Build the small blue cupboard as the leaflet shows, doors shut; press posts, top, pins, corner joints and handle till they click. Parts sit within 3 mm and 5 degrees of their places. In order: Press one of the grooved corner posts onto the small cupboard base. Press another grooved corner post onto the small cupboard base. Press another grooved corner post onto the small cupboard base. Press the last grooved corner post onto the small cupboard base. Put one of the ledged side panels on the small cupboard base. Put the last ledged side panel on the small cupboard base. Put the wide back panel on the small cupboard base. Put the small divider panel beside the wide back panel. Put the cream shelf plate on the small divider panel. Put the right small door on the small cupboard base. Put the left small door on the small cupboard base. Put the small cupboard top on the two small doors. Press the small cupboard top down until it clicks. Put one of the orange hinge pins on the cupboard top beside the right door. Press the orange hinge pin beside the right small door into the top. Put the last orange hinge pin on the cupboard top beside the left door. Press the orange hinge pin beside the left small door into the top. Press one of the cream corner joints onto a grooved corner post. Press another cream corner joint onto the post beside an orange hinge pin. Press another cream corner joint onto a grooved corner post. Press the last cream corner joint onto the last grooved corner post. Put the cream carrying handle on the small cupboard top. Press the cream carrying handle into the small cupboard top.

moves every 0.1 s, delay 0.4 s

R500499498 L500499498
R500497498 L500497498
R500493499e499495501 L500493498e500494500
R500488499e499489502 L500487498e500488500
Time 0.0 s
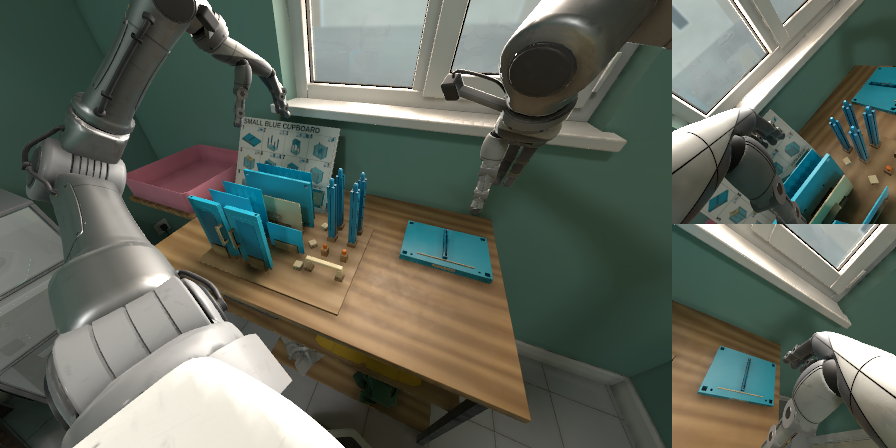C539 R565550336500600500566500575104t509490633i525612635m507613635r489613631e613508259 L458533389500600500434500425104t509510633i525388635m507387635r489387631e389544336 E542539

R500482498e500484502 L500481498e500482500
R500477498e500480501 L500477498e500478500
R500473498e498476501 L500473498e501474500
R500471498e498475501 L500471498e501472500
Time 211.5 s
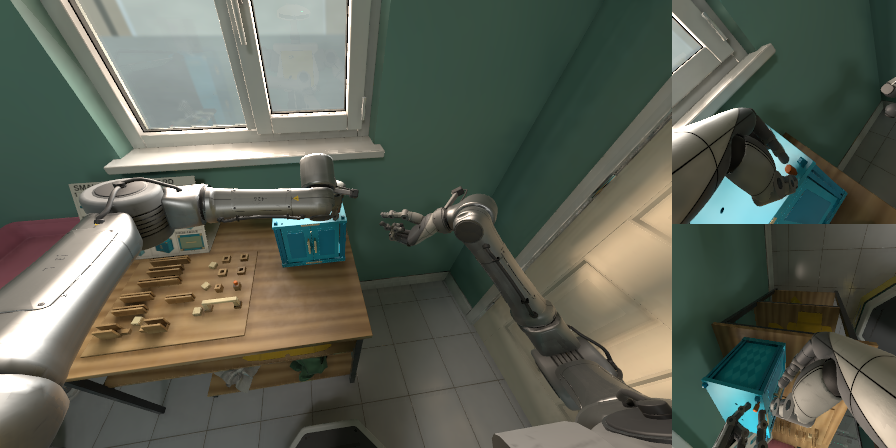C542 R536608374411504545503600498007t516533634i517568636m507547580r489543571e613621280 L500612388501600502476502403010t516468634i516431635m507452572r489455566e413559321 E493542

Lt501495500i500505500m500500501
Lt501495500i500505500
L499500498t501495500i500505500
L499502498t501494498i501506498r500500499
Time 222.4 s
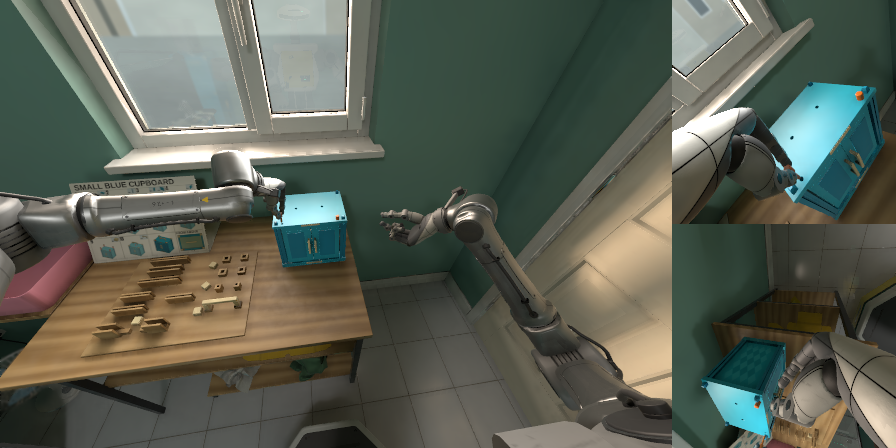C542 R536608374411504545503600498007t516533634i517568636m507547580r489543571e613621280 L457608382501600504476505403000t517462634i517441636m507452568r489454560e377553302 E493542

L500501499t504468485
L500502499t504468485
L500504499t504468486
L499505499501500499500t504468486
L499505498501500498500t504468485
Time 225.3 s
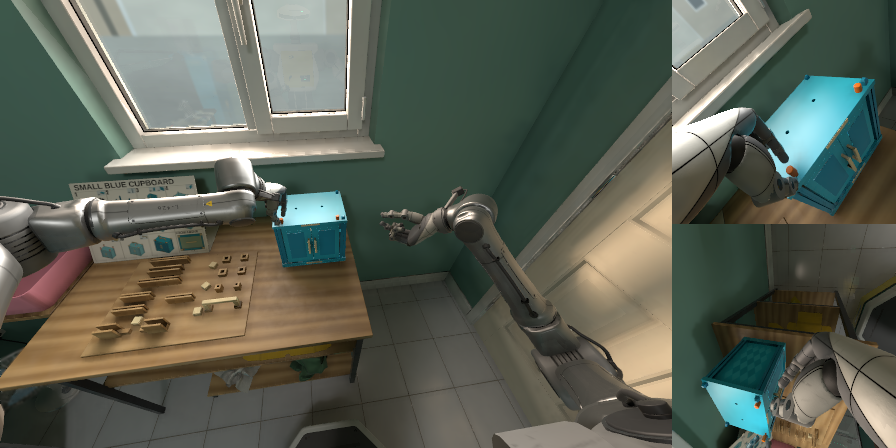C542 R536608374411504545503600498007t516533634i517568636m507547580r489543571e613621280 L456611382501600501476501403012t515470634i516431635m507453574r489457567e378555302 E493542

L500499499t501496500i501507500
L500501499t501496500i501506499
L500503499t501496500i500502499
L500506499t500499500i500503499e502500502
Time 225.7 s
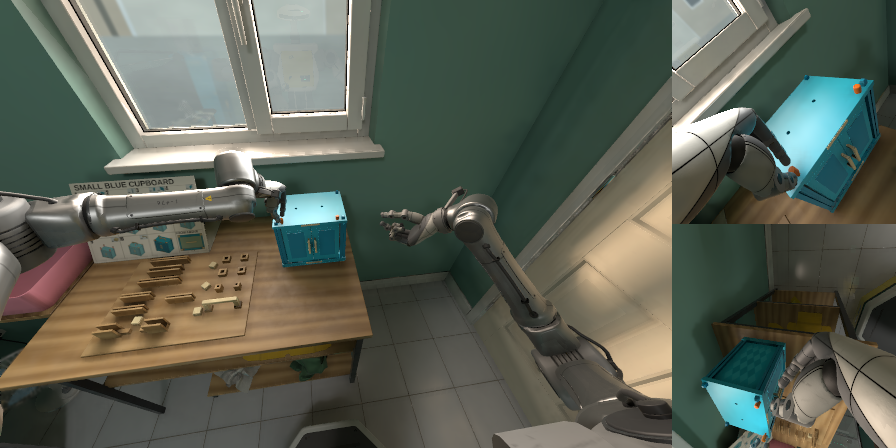C542 R536608374411504545503600498007t516533634i517568636m507547580r489543571e613621280 L456610382500600500476500403002t516463634i517437636m507453580r489457572e378554303 E493542

L499508498t500493497i501510497m500500499r500500499e502501502
L499510498t501494498m500500498r500500498e502507501
L499512499m500500497r500500497e502508501
L499513499t500494498r500499498e502507501
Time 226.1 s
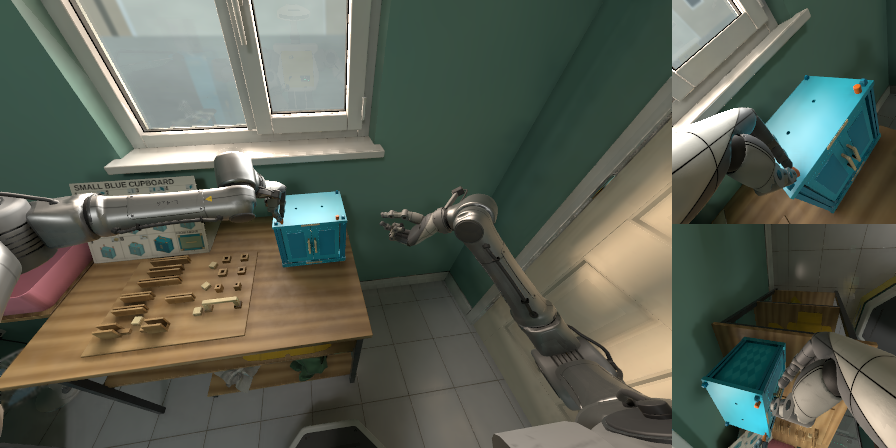C542 R536608374411504545503600498007t516533634i517568636m507547580r489543571e613621280 L456611382500600500476500403000t517459635i518442636m507453580r489457572e378554303 E493542

Le502507501
L500504497
L500498497
L500492498
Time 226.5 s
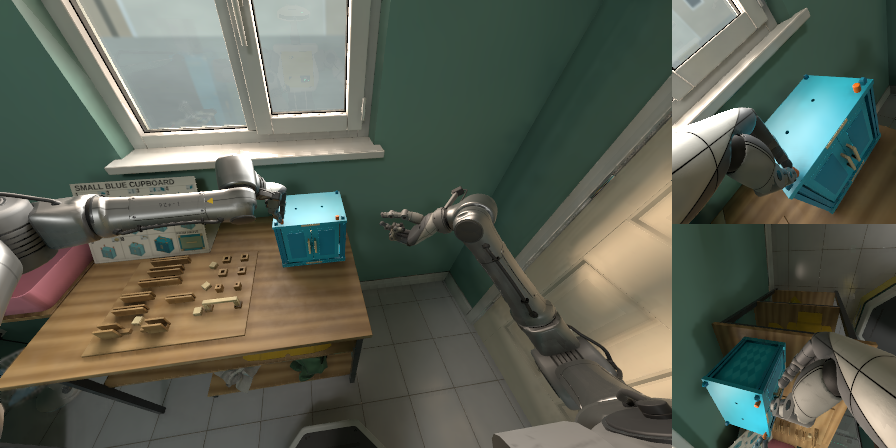C542 R536608374411503545503600499007t516533634i517568636m507547580r489543571e613621281 L456613382500600500476500403000t517459634i518443636m507453578r489457570e378555303 E493542

L500487498m500500499r500500499
L499487498t500494498i501508497
Lt500493498i501509497m500500499r500500499
Lt501492497i502510496m500500499r500500499
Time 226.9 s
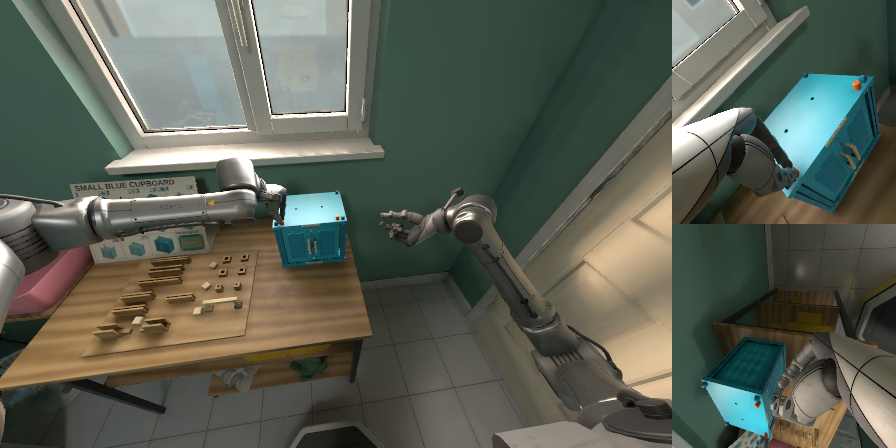C542 R536609374411504545503600498007t516533634i517568636m507547580r489543571e613621280 L456613382500600500476500403000t517458634i518443636m507453577r489456569e378555303 E493542

Lt501490497i502511496m500500499r500500499
L500499499t501489496i502512495m500500499r500500499
L500498499500498500500t500491497i501509496
L499497498501496499500t499502499i500497499m500500502r500500502
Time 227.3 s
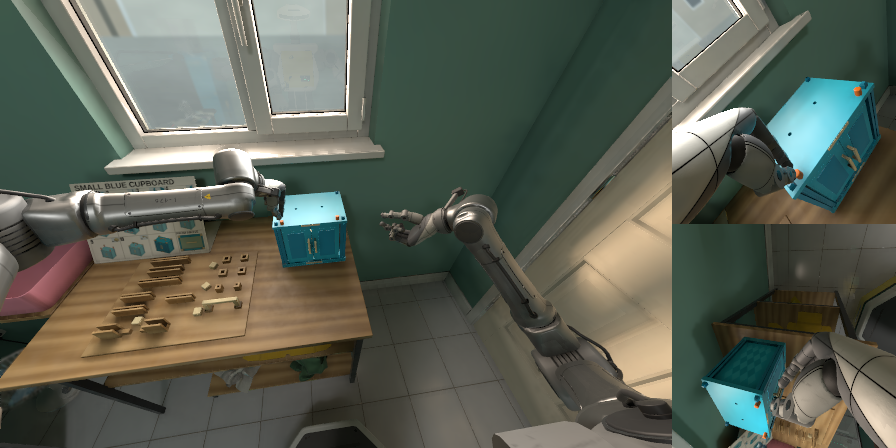C542 R536608374411504545503600498007t516533634i517568636m507547580r489543571e613621280 L456609382500600500476500403000t517457634i518446635m507453576r489456568e378553303 E493542

L494496497501492498500t498514500i498481501m500500504r500501504
L488497494502487497500t497518501i498479501m500500505r500501504
L480501491502483496500t498514501m500500502
L472506488502481495500m500500501e484509484
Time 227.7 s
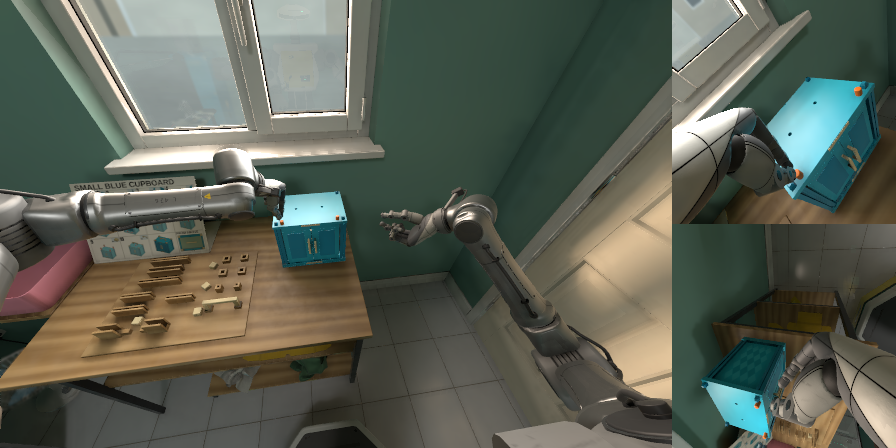C542 R536609374411504545503600498007t516533634i517568636m507547580r489543571e613621280 L456609382500600500477500403000t517457633i518446635m507453575r489456566e378553303 E493542

L463513485502481495500i500498500e480510479
L458520483502481496500
L455526481502482496500
L454529481502483496500
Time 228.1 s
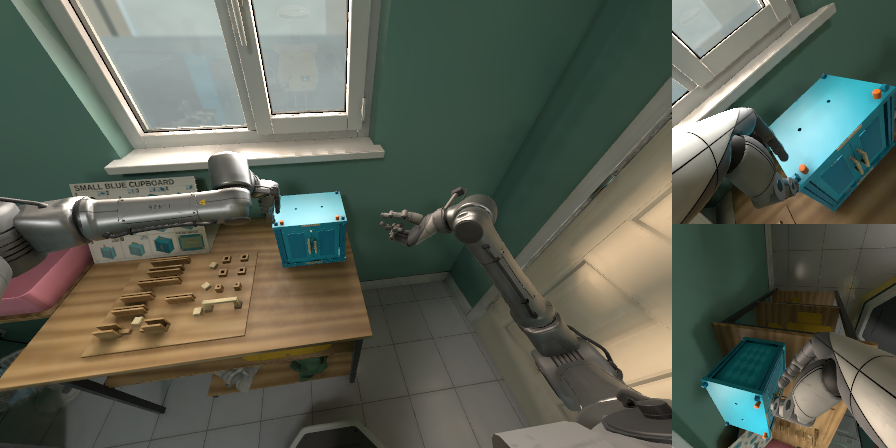C542 R536609374411504545503600498007t516533634i517568636m507547580r489543571e613621280 L452608380504600503493503400018t515473634i516426636m507453580r489457571e375555300 E493542

L454531481502484497500t500499500
L455532482502484497500e483515470
L457534482502485497500e485513471
L458534482502485496500
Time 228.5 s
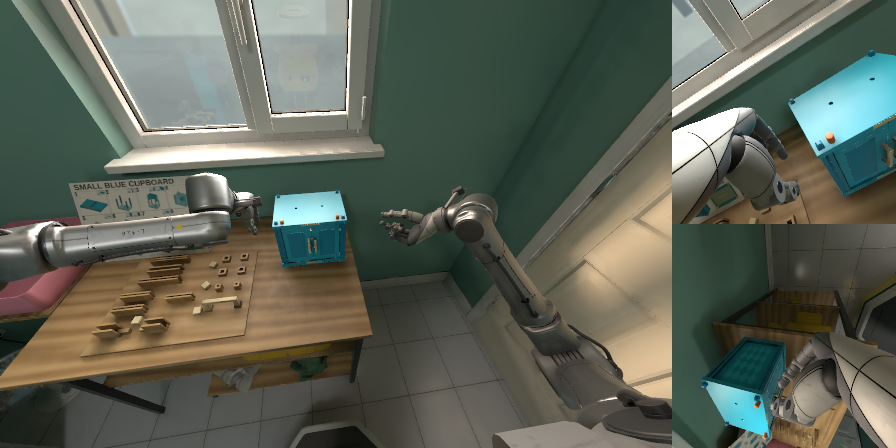C542 R536608374411504545503600498007t516533634i517568636m507547580r489543571e614621280 L436615374510599508520505402020t514475634i516424636m507453580r489457571e366560289 E493542

L457535482502484496500
L457535482502484496500
L459536482502483497500
L461535483502482496500e496516479
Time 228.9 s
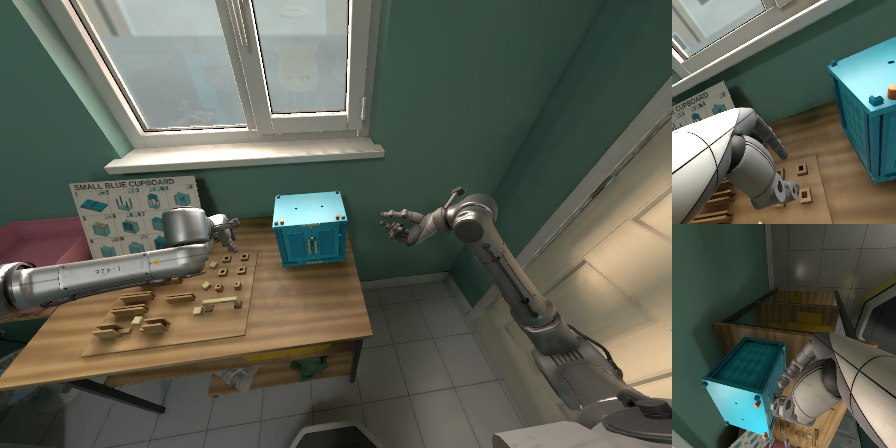C542 R536608374411504545503600498007t516533634i517568636m507547580r489543571e614621280 L418629367512598513542507409020t514474634i516424636m507453580r489457571e358566276 E493542

L466531485502481496500e498515484
L472525488502481496500e500515489
L482519491502484497500e502515494
L490512495502488498500
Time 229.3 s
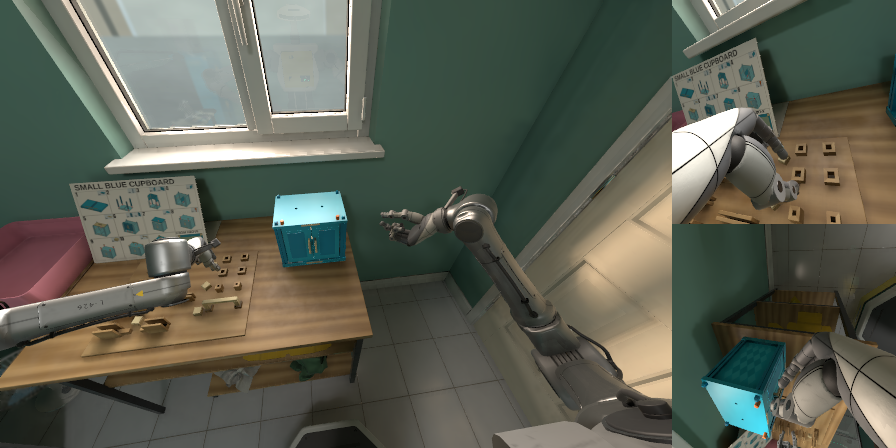C542 R536608374411504545503600498007t516533634i517568636m507547580r489543571e614621280 L401643360515597518562506422020t514474634i516424636m507453580r489457571e354573264 E493542

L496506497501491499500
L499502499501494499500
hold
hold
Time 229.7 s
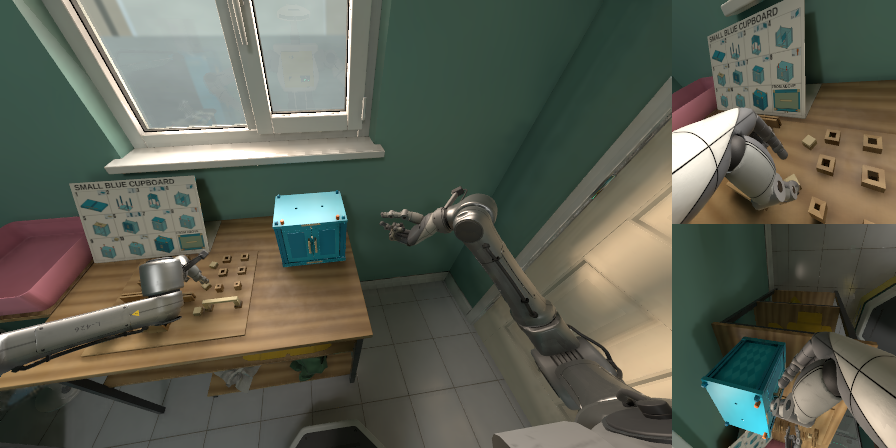C542 R536608374411504545503600498007t516533634i517568636m507547580r489543571e614621281 L389654356515596525580503440020t514474634i516424636m507453580r489457571e354579258 E493542

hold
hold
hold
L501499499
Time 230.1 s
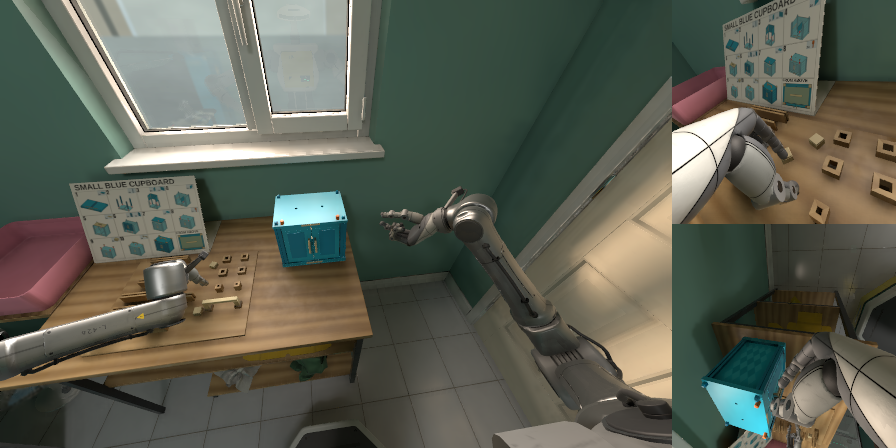C542 R536608374411504545503600498007t516533634i517568636m507547580r489543571e614621280 L388656355514595528585502447020t515474634i516424636m507453580r489457571e354581258 E493542

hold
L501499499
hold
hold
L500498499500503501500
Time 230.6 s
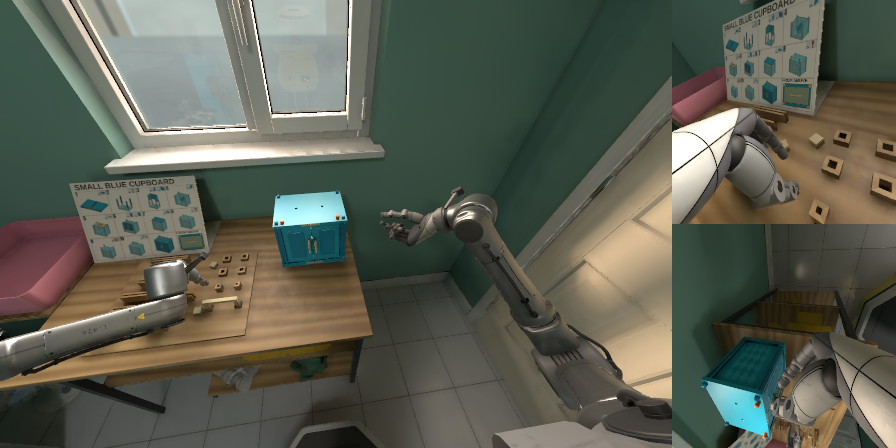C542 R536608374411504545503600498007t516533634i517568636m507547580r489543571e614621281 L388656355514595528585503447020t515474634i516424636m507453580r489457571e354582258 E493542

L500496500499506502500
L500494502499511503500
L500493505499516504500
L500493508498519504500
L499493511498519504500
L499494513498519504500e498485506
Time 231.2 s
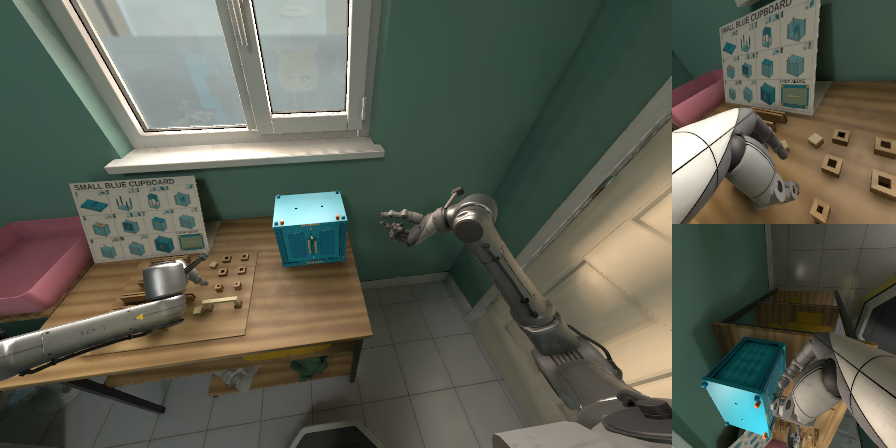C542 R536608374411504545503600498007t516533634i517568636m507547580r489543571e614621281 L388656355514595526583503444020t515474634i516424636m507453580r489457571e354581258 E493542

L499493515499520505500e500485510
L499493516499520505500
L499495517498519504500
L499496518498519504500
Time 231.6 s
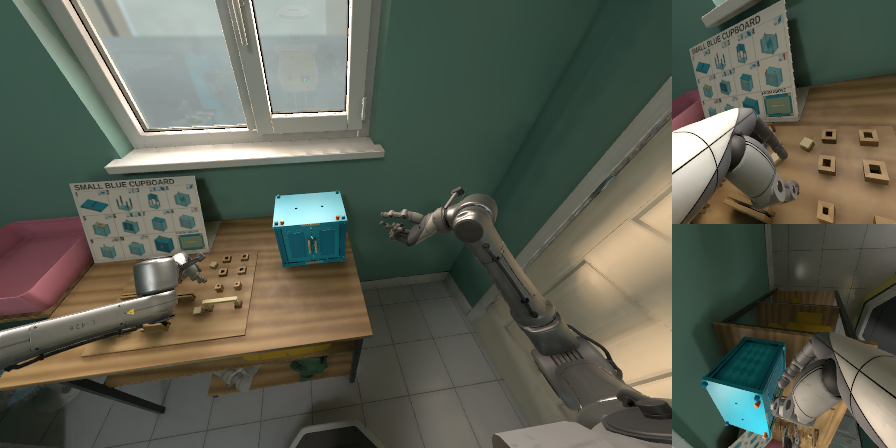C542 R536608374411504545503600498007t516533634i517568636m507547580r489543571e614621281 L388654358514597520566506426020t515474634i516424636m507453580r489457571e353576258 E493542

L499497518499520505500
L499498517499520505500
L499500516498519505500
L499502515498519505500
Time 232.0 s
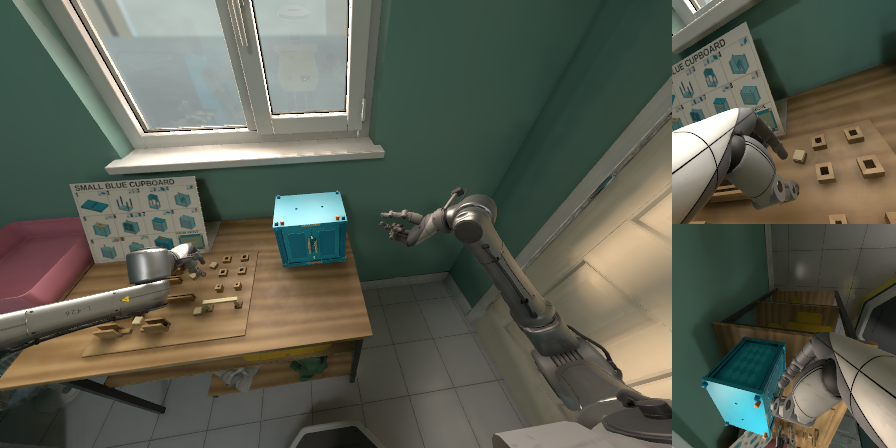C542 R536609374411504545503600498007t516533634i517568636m507547580r489543571e614621280 L387653365512598514543507410020t514474634i516424636m507453580r489457571e353571262 E493542

L500504513498519505500
L501505510499519504500
L501505507499518504500
L500505504499515504500
